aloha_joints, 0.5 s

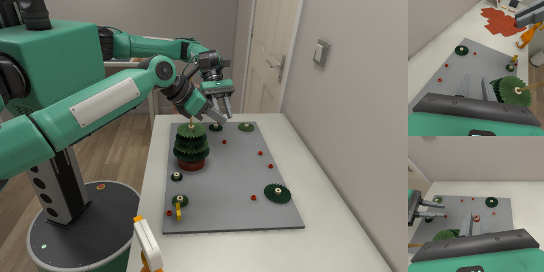R joints 90 42 -78 106 -112 57 33, 686 -84 262, 61 46 -64, 61 -80 1, 16. L joints 78 43 -74 107 -107 51 13, 662 74 182, 48 -60 -64, -78 -62 0, 28. Torso joints 545. Base. Camera 829 -668 591, -25 80 -55, 95 32 2
[1.355, 0.756, -1.289, 1.866, -1.863, 0.884, 0.233, 0.26, 1.578, 0.725, -1.368, 1.851, -1.950, 1.001, 0.568, 0.15, 0.545, 0.000, 0.000, 0.000]

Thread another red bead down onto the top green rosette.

[1.325, 0.532, -1.340, 1.507, -1.901, 0.786, 0.140, 0.26, 1.691, 0.672, -1.271, 1.903, -1.727, 1.098, 0.472, 0.14, 0.545, 0.000, 0.000, 0.000]
